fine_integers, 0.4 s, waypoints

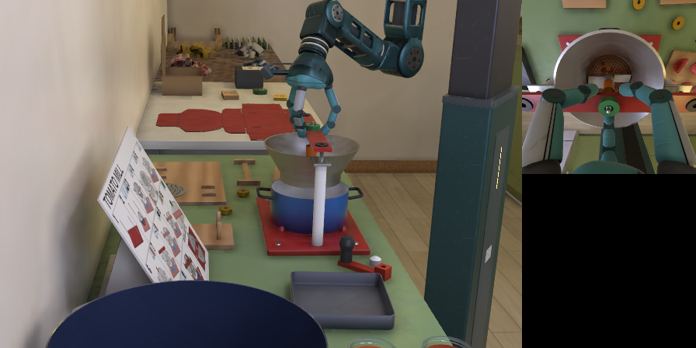R 162 302 983, 0 0 -100, 11 -99 0, 42, tips 0 -28 151, 23 13 151, -30 17 153. Base. Camera -557 1666 1356, 50 -82 -30, -85 -53 2
16195,30168,98337,-31336,-1664,-10,4247,0,-2763,15095,2319,1339,15095,-2962,1710,15258,0,0,0

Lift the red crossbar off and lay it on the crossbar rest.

16190,30180,102292,-31356,-1663,4,2782,0,-2309,14939,1552,916,14816,-1547,902,14757,0,0,-4
